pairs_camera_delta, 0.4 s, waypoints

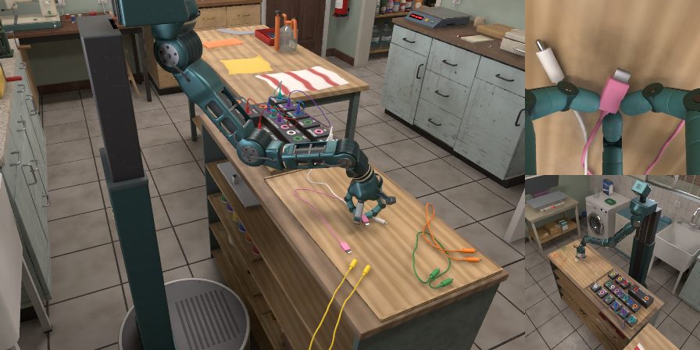R 293 131 1288, -1 84 55, -99 6 -12, 14, tips 0 -21 136, 15 8 135, -7 4 135. Base. Camera 1717, 1 -84 -54

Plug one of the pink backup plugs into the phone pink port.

position x=+41 y=-34 z=+34 rotation rx=-4.9 ry=-18.5 rz=-15.5 grip=-14 thumb thumb_x=+0 thumb_y=+6 thumb_z=-3 index index_x=-4 index_y=-2 index_z=-3 middle middle_x=+5 middle_y=-2 middle_z=-4 | base forward=+0 left=+0 turn_left=+0.0
